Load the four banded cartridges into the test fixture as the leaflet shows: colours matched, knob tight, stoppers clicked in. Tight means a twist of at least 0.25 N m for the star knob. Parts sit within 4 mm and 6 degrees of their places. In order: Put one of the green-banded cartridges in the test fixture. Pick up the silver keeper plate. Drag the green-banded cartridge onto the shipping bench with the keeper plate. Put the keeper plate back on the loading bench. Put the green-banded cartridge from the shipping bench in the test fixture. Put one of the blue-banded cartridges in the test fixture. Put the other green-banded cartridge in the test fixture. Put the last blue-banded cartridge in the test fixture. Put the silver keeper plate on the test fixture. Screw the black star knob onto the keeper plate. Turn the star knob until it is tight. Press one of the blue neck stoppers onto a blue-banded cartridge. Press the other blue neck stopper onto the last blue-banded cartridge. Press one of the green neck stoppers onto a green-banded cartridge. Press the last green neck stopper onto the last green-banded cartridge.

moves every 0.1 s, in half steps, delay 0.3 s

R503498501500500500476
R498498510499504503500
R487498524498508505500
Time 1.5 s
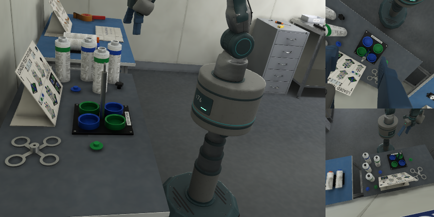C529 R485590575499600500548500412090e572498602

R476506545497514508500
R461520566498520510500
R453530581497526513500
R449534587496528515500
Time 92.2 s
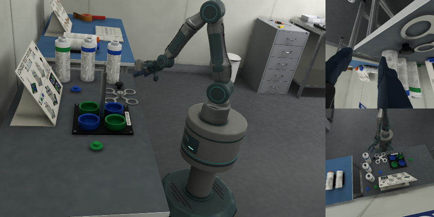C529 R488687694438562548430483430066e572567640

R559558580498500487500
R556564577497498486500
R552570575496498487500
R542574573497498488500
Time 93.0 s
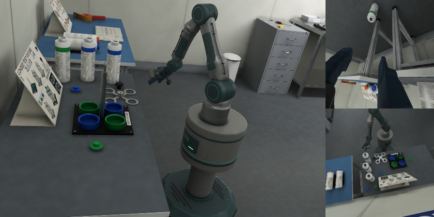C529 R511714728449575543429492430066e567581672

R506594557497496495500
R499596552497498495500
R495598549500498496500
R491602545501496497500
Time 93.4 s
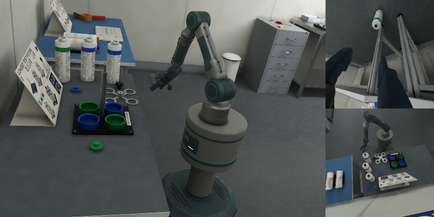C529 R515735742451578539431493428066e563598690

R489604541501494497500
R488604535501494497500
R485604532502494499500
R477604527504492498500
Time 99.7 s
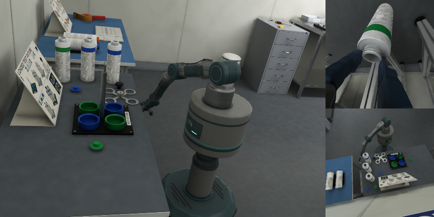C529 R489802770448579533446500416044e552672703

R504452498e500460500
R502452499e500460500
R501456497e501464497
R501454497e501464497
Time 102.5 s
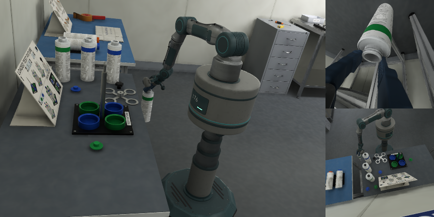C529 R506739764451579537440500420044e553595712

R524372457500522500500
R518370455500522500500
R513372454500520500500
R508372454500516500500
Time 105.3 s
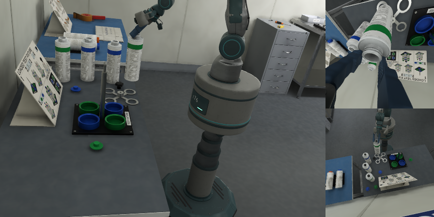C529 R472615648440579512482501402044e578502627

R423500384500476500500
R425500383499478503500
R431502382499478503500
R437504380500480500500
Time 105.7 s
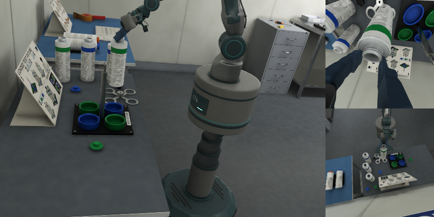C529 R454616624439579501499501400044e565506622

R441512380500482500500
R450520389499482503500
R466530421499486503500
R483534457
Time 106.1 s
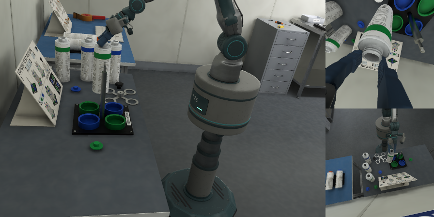C529 R438618600440580492514500401044e552512615

R496522482
R501506493
hold
hold
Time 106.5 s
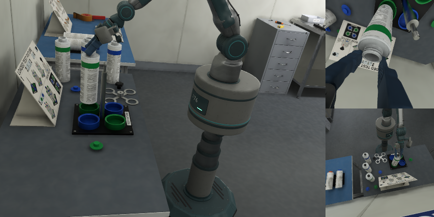C529 R431625586440579487521500402044e545517610

hold
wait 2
R505498502
R505500502
R505498502
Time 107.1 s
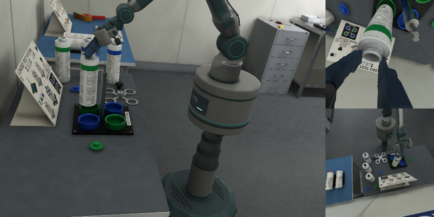C529 R431626585440579487521500402044e545518610

hold
hold
hold
R505502502
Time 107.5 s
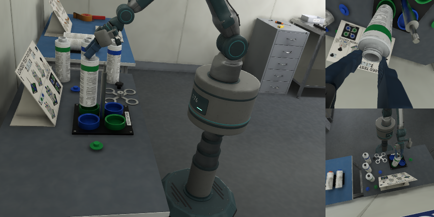C529 R432627586440579487521500402044e544518610

R508510503
R508514503499500498500
R505514502
R504518503
R504522503
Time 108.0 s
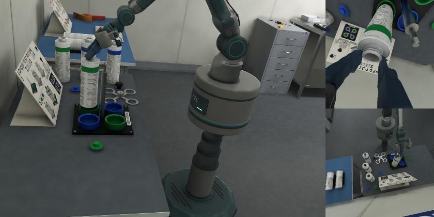C529 R432629586440579487521500402044e544518610

R505524502502500499500
R503520501
R504514500
R504506503
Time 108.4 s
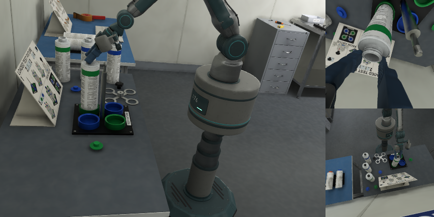C529 R432634586441579487521500402044e541520609

R504500503
hold
hold
hold
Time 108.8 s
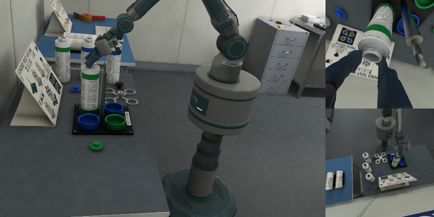C529 R432637586441580487521500402044e540522609

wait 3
R502498504500498500518
hold
R502498504500500500500
hold
hold
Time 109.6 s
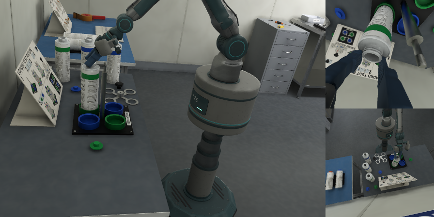C529 R432637586441580486522500402044e539522609

hold
hold
hold
hold
hold
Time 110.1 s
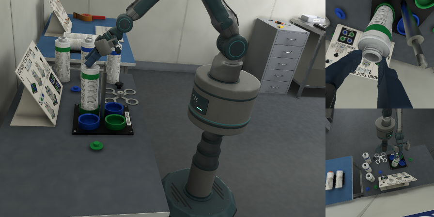C529 R432637586441580487522500402061e539522609

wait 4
R504496498
hold
hold
R503498501
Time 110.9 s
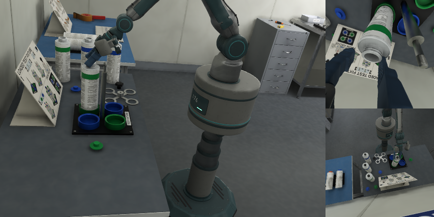C529 R432637586441580487522500402062e539522609

hold
R503496501
R503480496
R505464496500500500504
R508456507500502500500
R509458527500504500500
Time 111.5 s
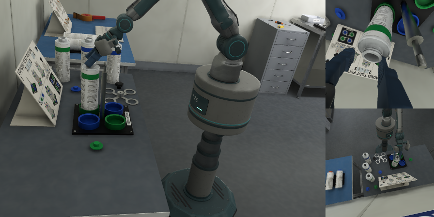C529 R432637586441580487522500402062e540521609

R513468558500510500500
R515480586501514497500
R519486602501516497500
R520488608501518497500
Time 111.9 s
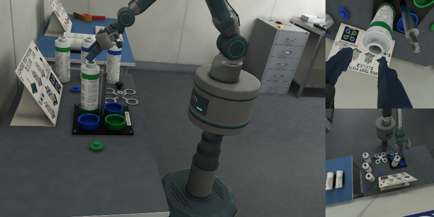C529 R434629589441580488519500402066e545517612

R520490608501520497500
R520490608501520497500
R520492608501518497500
R522492609501518497500
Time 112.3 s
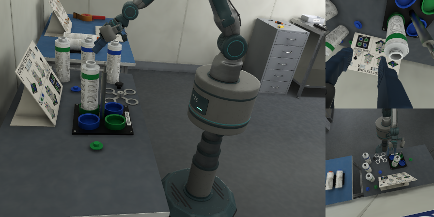C529 R437626611441581495507499400066e549514620

R522492609501520497500
R522492607501520497500
R520496608501520497500
R520496608501520497500
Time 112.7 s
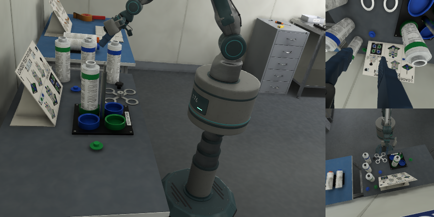C529 R441625634443582503493499400066e552512627

R520498608501522497500
R520498608501520497500
R517504607501520497500
R516508606501520497500
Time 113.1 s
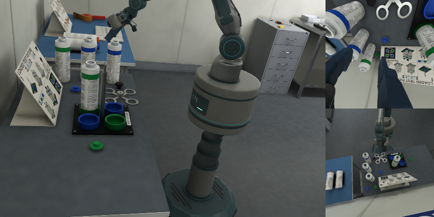C529 R445624657445583511479499402066e553512635

R511514599501518497500
R507522588501514497500
R502526559502510499500
R498524532502506499500
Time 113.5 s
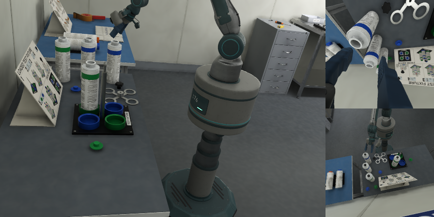C529 R448626680449584518465499406066e551515643

R499512512
R502504504
hold
hold
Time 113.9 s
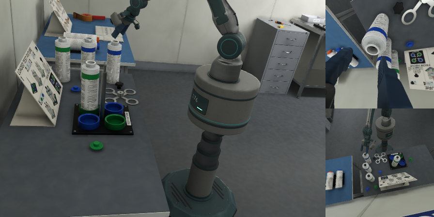C529 R448632691452585521459500409066e548518647

hold
hold
hold
R503496496
hold
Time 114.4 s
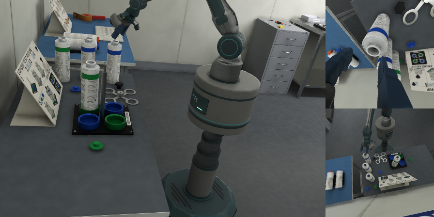C529 R448632692452585522459500409066e547518647

hold
R502496499
hold
R502498499
R498508501
R494518501
R491526504
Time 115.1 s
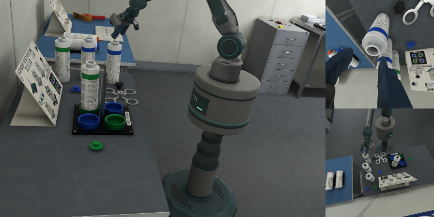C529 R448632691452585522459500409066e547518647

R490528507
R493524508500502500500
R495520507
R495510504
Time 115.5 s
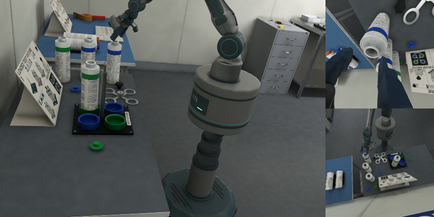C529 R446637692452585522459500409066e543522649

R499504503
hold
R503498501
R502498499500500500460
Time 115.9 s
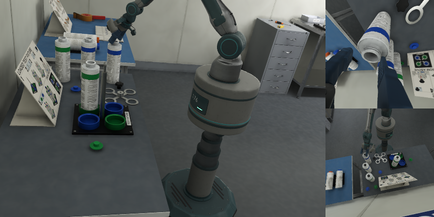C529 R444641694452585522458500409066e541524650

R502498499498500501460
R504496498500500500460
hold
R504496498501500502460
R502496499501500502490
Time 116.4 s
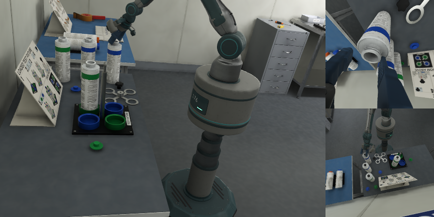C529 R444641694452585522458500409061e541524650

R502496499500500500490
R502496499500500500490
hold
hold
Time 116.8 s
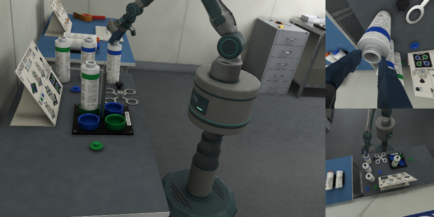C529 R444641694452585522458500409046e541524650

hold
hold
R502476499
R501452497
R499422494
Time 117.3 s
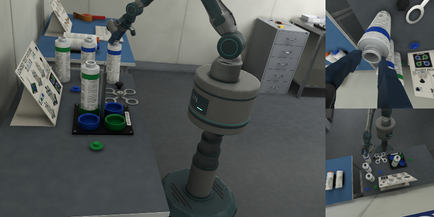C529 R444641694452585522458500409046e541524650

R499404485500496500500
R491392473500494500500
R484394459501492502500
R477402444503490501500
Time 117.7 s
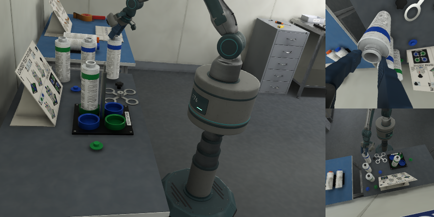C529 R443628692452585521459500409046e547519647

R472408434500488500500
R467416425500486500500
R465424419500484500500
R464434413501484502500
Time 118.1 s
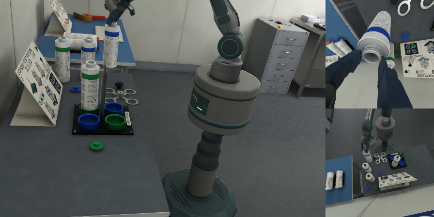C529 R438607681450585518466500406046e552514640

R462440409501484502500
R462446405501484502500
R461450401498482501500
R460454400499482503500
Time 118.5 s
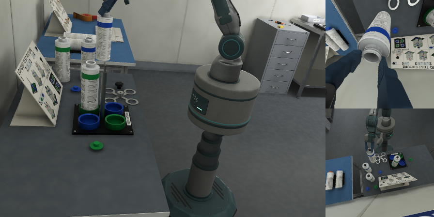C529 R430593663449585513476500403046e552513634

R460456400501482502500
R463460398501482502500
R466460399500484500500
R471458396498484501500
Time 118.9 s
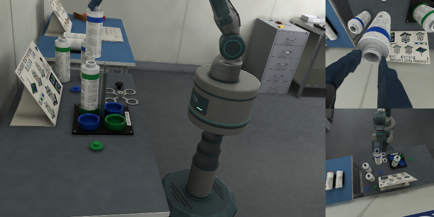C529 R421584642448585506489500401046e548515628

R475458394499482503500
R483458393501482502500
R490456393501484502500
R501456393499484503500
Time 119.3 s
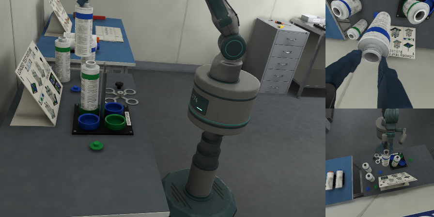C529 R413576619448585499501500400046e542518622

R510458393499484503500
R524458395500484500500
R538460397500482500500
R555464404498482501500
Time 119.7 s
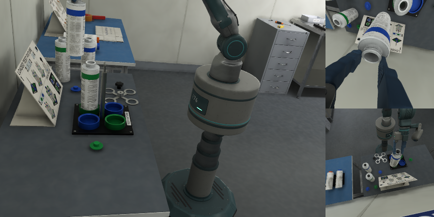C529 R412568596447585493513500401046e540521614

R569470413498484501500
R576496418500486500500
R572526425502486499500
R562560436502486499500
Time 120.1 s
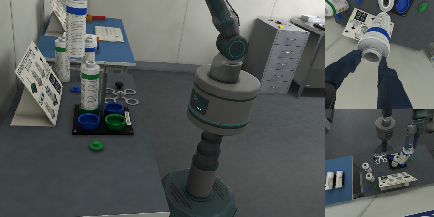C529 R422561575449585486525499403046e547516608

R550582451500488500500
R537596466499492498500
R529602477499496498500
R522606482502496499500
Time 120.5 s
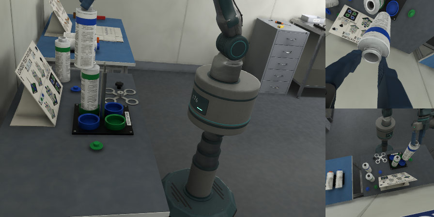C529 R434573561449584482534500406046e556511606

R520606486502496499500
R515606490
R511606495
R508596498500498500500
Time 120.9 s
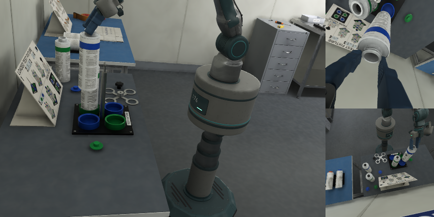C529 R439597556451585480537500407046e555513603

R506582499
R507568501
R507554501
R504530500
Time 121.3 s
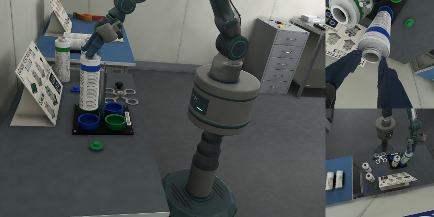C529 R440618555451585479538500408046e548517600

hold
R503496501
hold
hold
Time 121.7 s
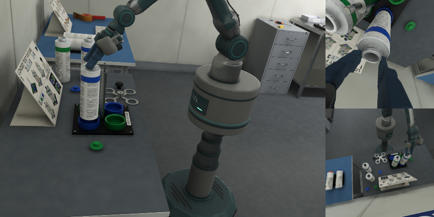C529 R440627555451585479538500408046e545520599

hold
hold
R504496503
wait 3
R503502501
R503510501
R503516501
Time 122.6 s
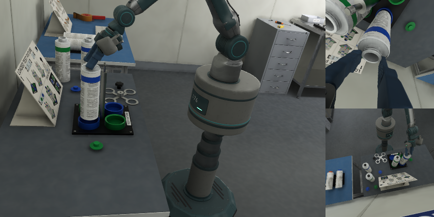C529 R440627555451585479538500408046e545520599

R503516501
R503518501
R504520503
R504522503
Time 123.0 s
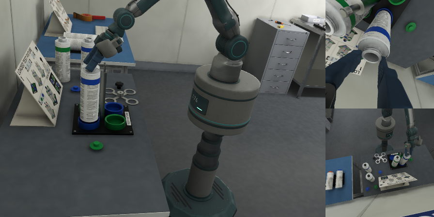C529 R440631555451585479538500408046e544521598

R503520501
R503514501
R503508501
hold
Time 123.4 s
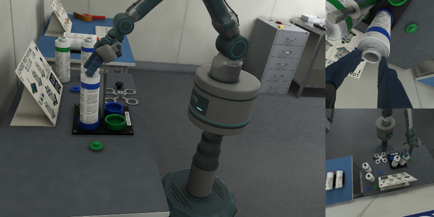C529 R440636556451585479538499408046e541523597

hold
R503500501500500500516
hold
hold
hold
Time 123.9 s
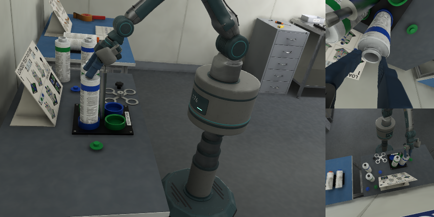C529 R440637555451585479538500408046e541524597

hold
hold
hold
hold
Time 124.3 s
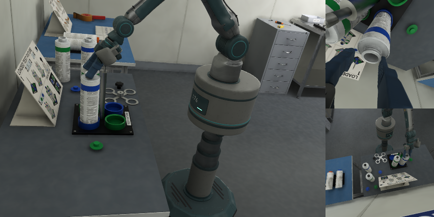C529 R440638555451585479538500408062e541524597

R504486498
R505474496
R506458495
R505454496
R501456497
R502470499
R501482502
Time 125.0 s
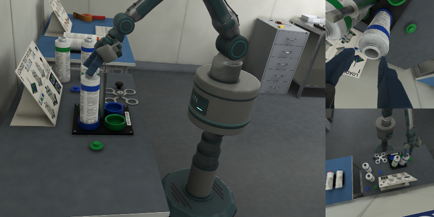C529 R441632555451585479538500408062e544521598

R503492501
hold
hold
hold
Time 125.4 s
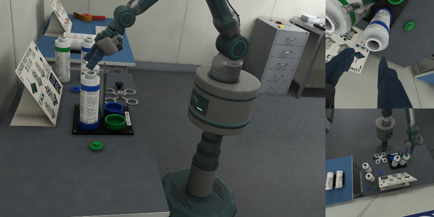C529 R440627555451585479538500408062e546520599

hold
B500495500
B501486500
B501476500
B502466500
B502457500
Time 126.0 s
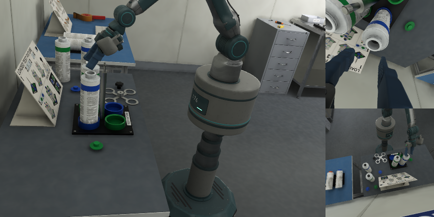C529 R440627555451585480538500408062e544520601

B503450500
B503443500
B503438501
B503434501
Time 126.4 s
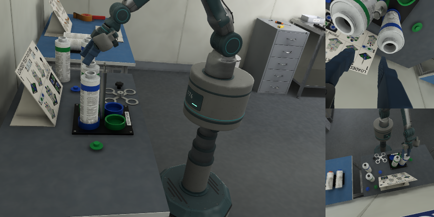C529 R432627569451585480538500408062e535520616

B503431500
B503430500
B504431500
B504433500
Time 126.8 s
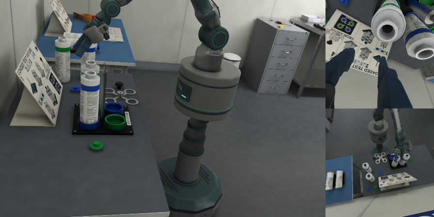C529 R418627592451585479538500408062e521520639

B503437500
B502442500
B502448500
B502456500
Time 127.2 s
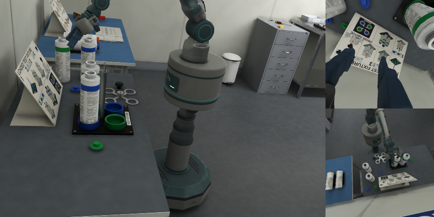C529 R402627617451585479538500408062e506520664

B502465500
B502474500
B501484500
hold
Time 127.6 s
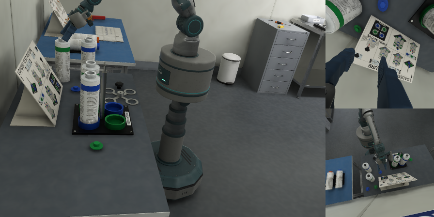C529 R392627635451585479538499408062e496520680

hold
hold
hold
hold
